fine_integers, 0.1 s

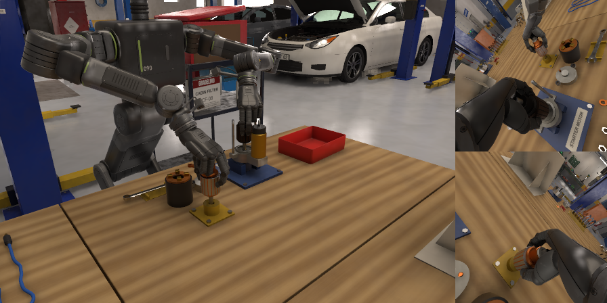R 568 -209 908, 0 0 -100, 98 22 0, 44, tips 16 17 124, 24 76 125, 6 76 125, -10 41 57, -22 41 52. L 463 48 955, 0 0 -100, -72 69 0, 44, tips 15 -17 124, 24 -76 125, 6 -76 126, -10 -42 56, -22 -41 51. Base. Camera 1147 -740 1312, -64 66 -39, 72 69 -2
56838,-20860,90813,-19661,-24468,7,4424,1562,1692,12440,2430,7584,12508,599,7647,12548,-1034,4129,5698,-2165,4110,5173,46285,4845,95502,12338,-28848,-15,4416,1511,-1681,12435,2396,-7576,12539,619,-7618,12564,-1006,-4195,5623,-2187,-4110,5116,0,0,0

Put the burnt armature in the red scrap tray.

56871,-20859,93980,-19665,-24470,2,2978,1743,4458,11731,2241,6309,12279,566,6163,12110,-1058,4151,5679,-2158,4197,5081,46317,4845,98892,12327,-28860,8,2928,1722,-4438,11768,2263,-6230,12312,602,-6256,12178,-1054,-4146,5684,-2112,-4031,5183,-18,4,-1
